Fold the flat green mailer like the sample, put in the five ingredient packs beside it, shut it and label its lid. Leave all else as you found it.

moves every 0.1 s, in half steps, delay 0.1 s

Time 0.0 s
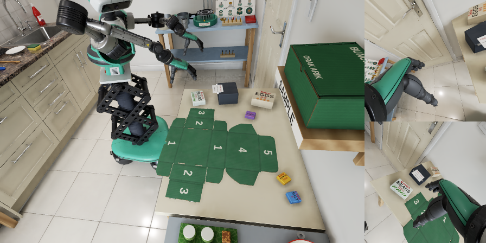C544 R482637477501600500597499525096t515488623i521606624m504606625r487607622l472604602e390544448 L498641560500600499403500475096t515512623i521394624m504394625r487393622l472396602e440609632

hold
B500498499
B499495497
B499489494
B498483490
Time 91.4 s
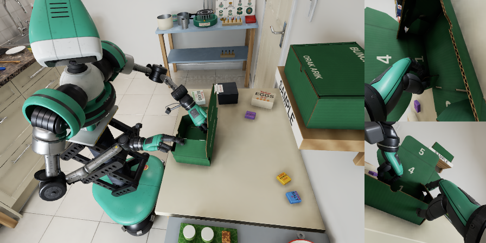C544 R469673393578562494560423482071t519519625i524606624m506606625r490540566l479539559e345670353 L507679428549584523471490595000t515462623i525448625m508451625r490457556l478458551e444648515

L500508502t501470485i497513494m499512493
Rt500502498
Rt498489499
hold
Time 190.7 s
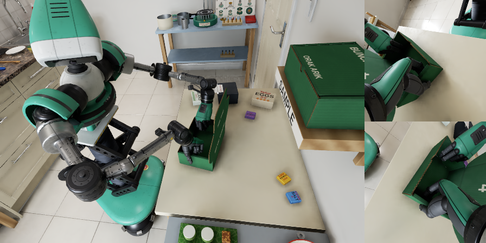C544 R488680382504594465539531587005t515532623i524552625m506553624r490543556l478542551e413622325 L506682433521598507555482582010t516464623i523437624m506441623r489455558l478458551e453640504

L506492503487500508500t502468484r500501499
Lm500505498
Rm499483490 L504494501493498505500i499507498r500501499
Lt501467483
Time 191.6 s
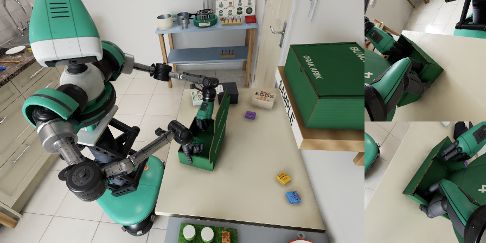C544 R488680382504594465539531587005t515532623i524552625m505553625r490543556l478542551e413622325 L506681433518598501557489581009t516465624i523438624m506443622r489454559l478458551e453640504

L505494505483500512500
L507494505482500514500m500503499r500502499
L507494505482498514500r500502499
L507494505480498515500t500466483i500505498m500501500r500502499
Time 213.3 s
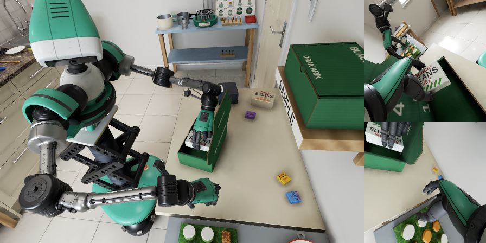C544 R496659326499600500586500552062t515508625i523585625m506585625r490540566l479539559e393614312 L498662392496599490540511591069t515496624i523412625m506412625r490458556l478458551e457633477

L500528502
L500556500
L500566500
L500564500
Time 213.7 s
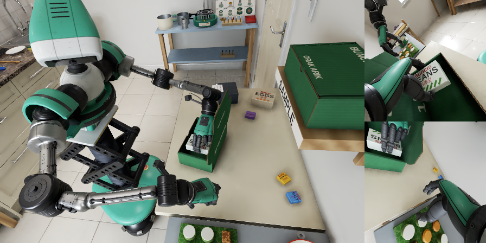C544 R496659326499600500586500552062t515508625i523585625m506585625r490540566l479539559e393615312 L498672392496599490539511591069t515496624i523412625m506412625r490458556l478458551e456636477

L498562500
L498558500
L498546500
L500530500
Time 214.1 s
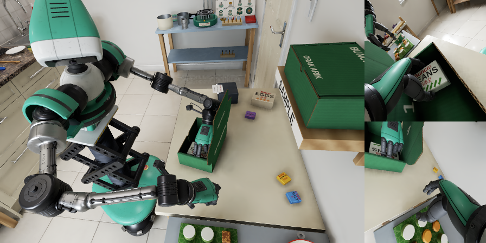C544 R496659326499600500585500552062t515508625i523585625m506585625r490540566l479539559e393614312 L498684392496599490539511591069t515496624i523412625m506412625r490458556l478458551e453640475

L500514500
hold
hold
hold
Lt500492500i500504500m500504500
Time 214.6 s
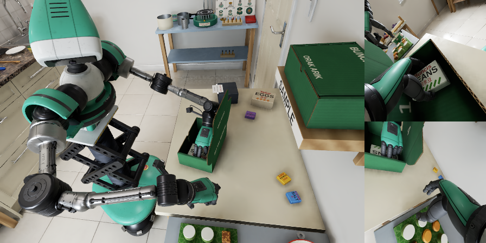C544 R496659326500600500586500552062t515508625i523585625m506585625r490540566l479539559e393614312 L498685392496599490539511591069t515496624i523411625m506412625r490458556l478458551e453640475

Lt499500500i500501500m499500500
Lt500501500i500499500m500499500
Lt500501500i500499500m500499500
L498504500t500502500i500498500m500498500
Lt500503500i500497500m500497500
Lt500507500i500494500m500493500r500500503l501502502
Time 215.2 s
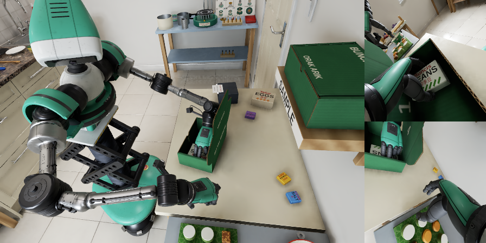C544 R496659326500600500585500552062t515508625i523585625m506585625r490540566l479539559e393615312 L498685392496599490539511591073t515498624i524409625m506410625r490458556l478458551e453641475

Li500496500m500492499r500501504l500501503
Lt500508500r501503504l501502506
Lm500493499r500501505l500500504
Lt501506499m501494499r500500504l500500502
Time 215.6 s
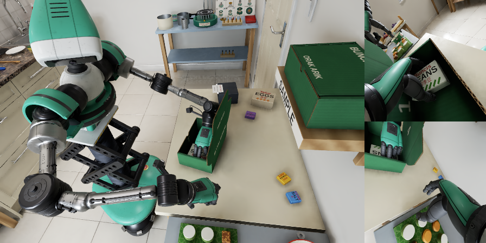C544 R496659326500600500586500552062t515508625i523585625m506585625r490540566l479539559e393614312 L498685392496599491539510591083t514502625i524404625m506404625r490460562l478460556e453641475

Lt501505499r500499503l500500502
Lt501503500m500499500r500500503l501501503
Lt501496501i500503501m499503500r500500501l501501502
L500490502t500490501i500505501m499506500r500500498l501500498
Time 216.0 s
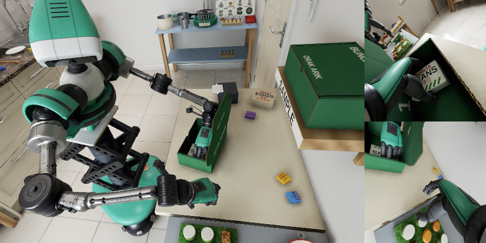C544 R496659326500600500586500552062t515508625i523585625m506585625r490540566l479539559e393614312 L498685392496599491539510591085t515504625i524405625m506403625r490460565l479461559e453641475

L500466502t501485501i500507501m500508500e509488511
L500440500r500500497
L500430500t500507498i500495499m500496500r500500502l500500502
L500428502t500509498m500495500r500500502l500500502
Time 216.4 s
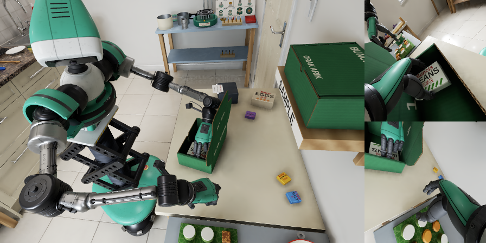C544 R496659326499600500586500552062t515508625i523585625m506585625r490540566l479539559e393615312 L498675392496599490539511591074t515496625i524408626m506408625r490460563l479461557e455637477

L503432508t499509498i500495499m500495500r500500502
L507444523502498500500t500503500i500499500m500498500r500500502l500500501
L513456543504496500500t500499500m500501500
L520470564504494500500m500501500r500500501
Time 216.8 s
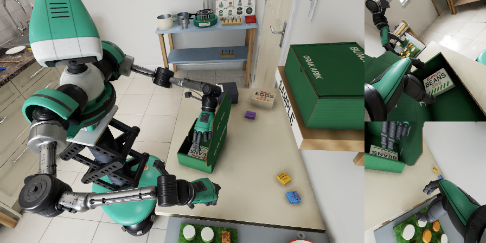C544 R496659326500600501586500552062t515508625i523585625m506585625r490540566l479539559e393615312 L499664395497600491539510592086t515504624i524404625m506403625r490460566l479461559e457634479

L526482581504494500500
L530490595504492500500
L533494599504492500500e500496566
L533494601506492499500
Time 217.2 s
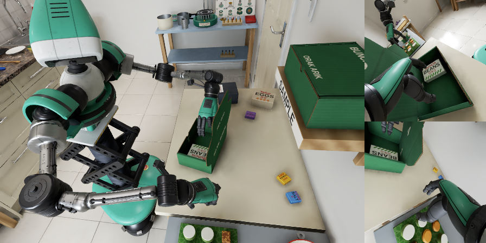C544 R496659326500600501585500552062t515508625i523585625m506585625r490540566l479539559e393615312 L505660413498600493534507594083t515502624i524404625m506404625r490460566l479461559e458634490

L535494600506492499500
L533494599504492500500
L533494599504492500500
L532494597506492499500
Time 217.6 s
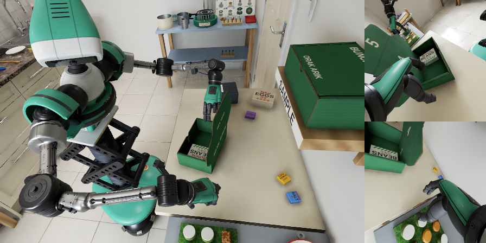C544 R496659326500600500586500552062t515508625i523585625m506585625r490540566l479539559e393615312 L513659438499600497527503596083t515502624i524404625m506404625r490460566l479461559e457632505

L529494589506494499500
L523496568504496500500
L513496541502496498500
L506498519
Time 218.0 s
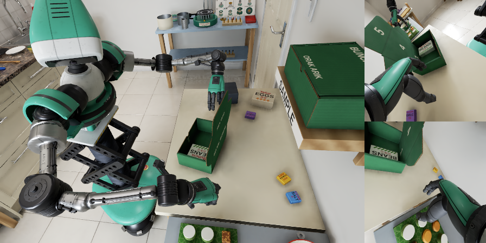C544 R496659326499600500586500552062t515508625i523585625m506585625r490540566l479539559e393615312 L518658452500600499523501597083t515502624i524404625m506404625r490460566l479461559e456630511

L501500506502500500500
hold
hold
hold
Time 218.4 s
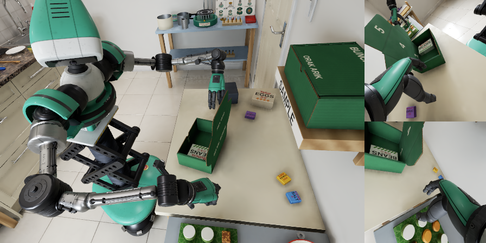C544 R496659326499600500586500552062t515508625i523585625m506585625r490540566l479539559e393615312 L519658453500600500523500597083t515502624i524404625m506404625r490460566l479461559e456630511

R500498502
L496500502 B501501499
R500498504 L495500505500498500500 B502502497
R500500504500498500500 L493500507 B502503495
R503500506500496500500 L491500509500496500500 B503504493
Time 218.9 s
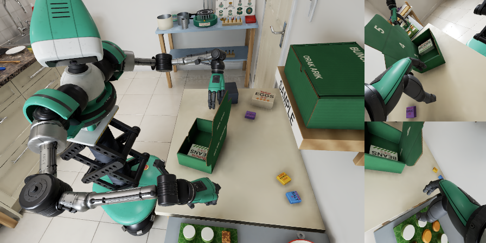C544 R496659326500600500586500552062t515508625i523585625m506585625r490540566l479539559e393615312 L518658453500600500523500597083t515502624i524404625m506404625r490460566l479461559e456631513

R501500508500496500500 L487498510 B504505492
R501498508500496500500 L485498510500496500500 B505506491
R503500510500496500500 L485500512 B506507489
R503500510500496500500 L482500514500496500500e485502528 B507508487
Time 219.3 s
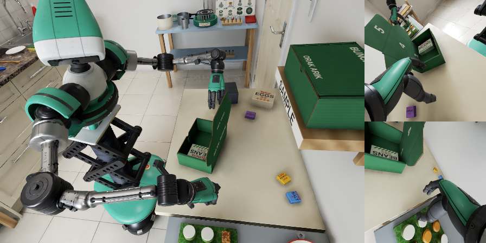C544 R496659326500600500585500552062t515508625i523585625m506585625r490540566l479539559e393615314 L518658453500600500523500597083t515502624i524404625m506404625r490460566l479461559e459632516

R503500512500496500500 L480500517500494500500 B507509486
R504498514500494500500 L478500517500494500500 B507509486
R504498516500492500500 L474500517498494502500 B508510484
R504498514500494500500 L474500519498494502500 B509510483
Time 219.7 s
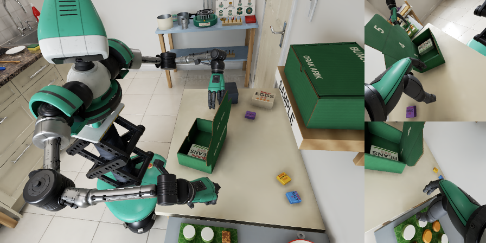C544 R496659326500600500585500552062t515508625i523585625m506585625r490540566l479539559e393615316 L518658454501600500523500597083t515502624i524404625m506404625r490460566l479461559e461633521

R506500513500494500500 L474500519500492500500 B509511482
R506500515500492500500 L472500522500492500500 B510512482
R504500516500492500500 L470498522500492500500 B510512480
R504500518500492500500 L471500524500492500500 B510512480
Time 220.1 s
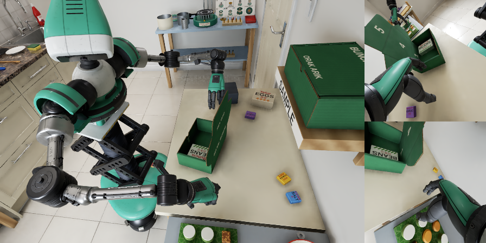C544 R496659326500600500586500552062t515508625i523585625m506585625r490540566l479539559e393616319 L518658454501600500523500597083t515502624i524404625m506404625r490460566l479461559e466634527

R504500518500492500500 L469500522500492502500 B510513480
R504498518500492500500 L467498522500492502500 B511513479
R506498519500492500500 L469500524500492500500 B511513478
R506500517500492500500 L469500524500492500500 B511513479
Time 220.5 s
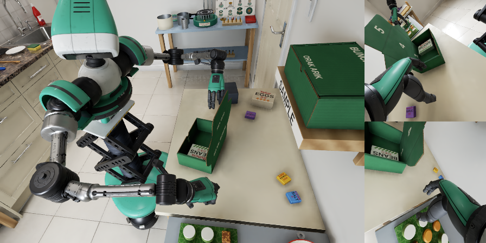C544 R495659326500600500586500551062t515508625i523585625m506585625r490540566l479539559e393616323 L518658454501600500523500597083t515502624i524404625m506404625r490460566l479461559e473634535

R504500516500492500500 L469500522500492502500 B511514479
R504498518500492500500 L469500524500492500500 B511513479
R504500518500492500500 L469500524500492500500 B511513479
R504500518500492500500 L470498522500492500500 B511512480
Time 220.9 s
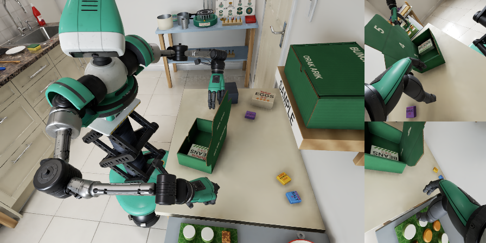C544 R495659326500600500586500551062t515508625i523585625m506585625r490540566l479539559e394617326 L518658454501600500523500597083t515502624i524404625m506404625r490460566l479461559e480630542

R506500515500492500500 L470498520500494502500 B510512481
R506498515500492500500 L472500520500494502500 B509512482
R504498514500494500500 L472500522500494500500 B509512482
R502498516500494500500 L474500521500492500500 B509511482
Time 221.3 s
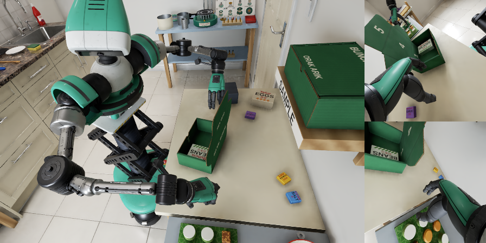C544 R495659326499600500586500551062t515508625i523585625m506585625r490540566l479539559e395617329 L519658454500600500524500597083t515502624i524404625m506404625r490460566l479461559e484626546

R504500514500494500500 L476498519500494500500 B509510484
R503500512502494500500 L478498515500494500500 B508509485
R503500510502494500500 L480500515500494500500 B507508486
R503500510500496500500 L482500514 B506508487
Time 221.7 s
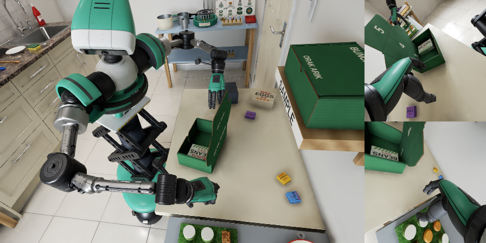C544 R495659326499600501586500551062t515508625i523585625m506585625r490540566l479539559e395617331 L519658453500600500523500597083t515502624i524404625m506404625r490460566l479461559e490617551

R501498510498496500500 L481498512500496500500 B506507489
R501498508500496500500 L485498512 B505506491
R503500506500496500500 L489500509500496502500 B504505492
R500500504 L491500507 B503504493
